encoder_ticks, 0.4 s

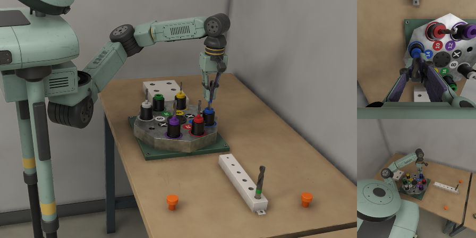R joints -43 111 71 94 66 107 43, 699 -69 172, -1 0 -100, -98 19 1, 13. Torso joints 608. Base. Camera -100 -1281 787, 44 78 -44, 88 -46 5
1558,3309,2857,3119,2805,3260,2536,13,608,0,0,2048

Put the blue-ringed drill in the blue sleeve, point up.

1555,3300,2864,3131,2812,3250,2532,0,608,0,0,2048
